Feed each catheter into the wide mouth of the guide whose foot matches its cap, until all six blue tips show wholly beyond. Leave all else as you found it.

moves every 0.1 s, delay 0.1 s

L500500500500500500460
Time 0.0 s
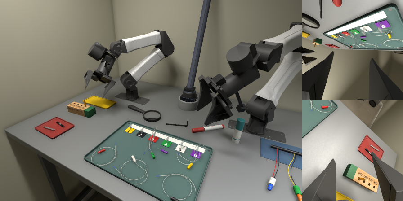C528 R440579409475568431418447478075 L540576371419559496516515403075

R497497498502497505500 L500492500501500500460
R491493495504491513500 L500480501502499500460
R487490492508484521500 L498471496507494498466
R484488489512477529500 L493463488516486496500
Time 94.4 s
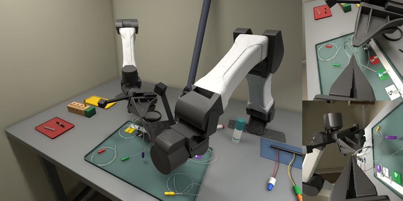C528 R491576355551518416472596503000 L493577357441552562579521557000

hold
hold
hold
hold
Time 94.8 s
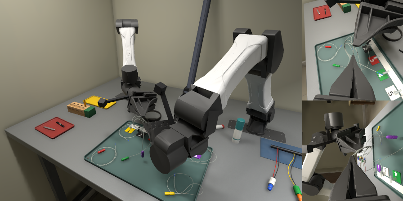C528 R491576356551518416472596503000 L493577357442552563580521557000

hold
R497495503499501500507
hold
hold
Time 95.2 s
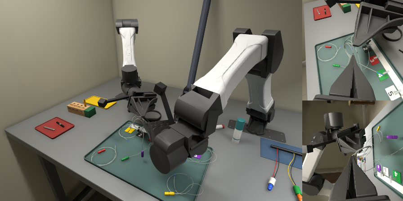C528 R491576356551518416472596503000 L493577357442552563580521557000

hold
hold
hold
R499498507500500500500
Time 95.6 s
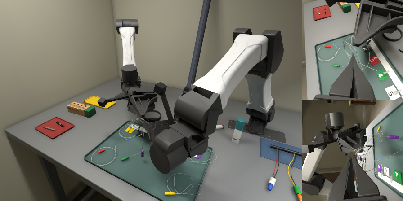C528 R491576356551517416472596502005 L493577357442552563580521557000

R501499514501499500500
R501499521502498500500
R501499525503498500500
R501501523504498500508
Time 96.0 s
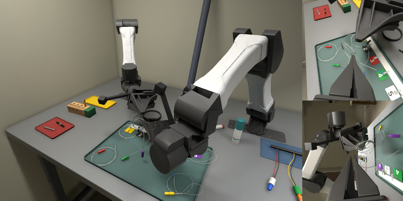C528 R491574359552516416472596501005 L493577357442552563580521557000

R501505518
R502509512
hold
hold
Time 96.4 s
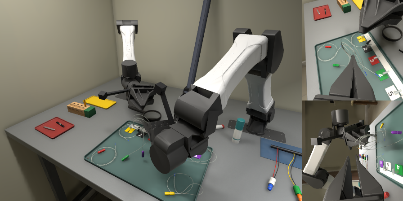C528 R491572362552516416472596501013 L493577357442552563580521557000

hold
hold
hold
hold
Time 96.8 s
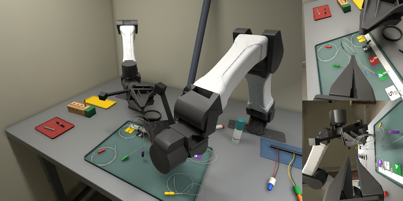C528 R491573362552517416472596502013 L493577357442552563580521557000

hold
hold
hold
hold
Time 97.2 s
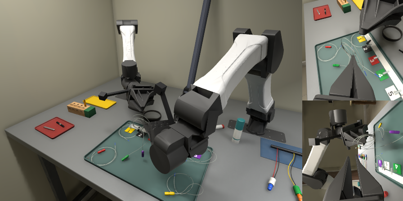C528 R491573362552517416472596502013 L493577357442552563580521557000

R501497499504503494500 L498490495497498500500
R500488493507507487500 L499477489494496501500
R499485490511512479500 L499472486492494501500
R499482487515515473500 L498470484490494501500
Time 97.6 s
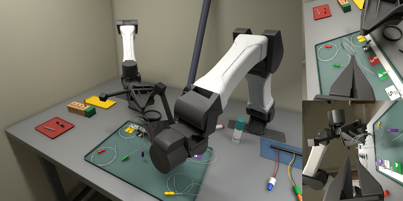C528 R491573363551518416476597505013 L493576357441552562579521557000

R497484486518518468500 L496466482488494504500
R495492487521520465500 L494466480487493505500
R493499490524521462500 L495469480487493505500
R493504491525522461500 L495472481488492504500
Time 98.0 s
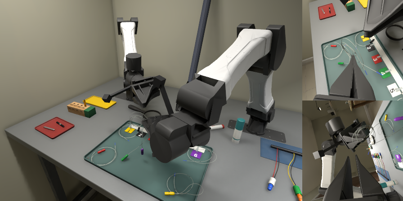C528 R493568359546515412503598519013 L492571354439556556577525559000

R493508491525523460500 L495472480487492504500
R494511490525524460500 L495471480487492504500
R495511491523524459500 L495470479487492505500
R495513491522525458500 L495469479488492505500
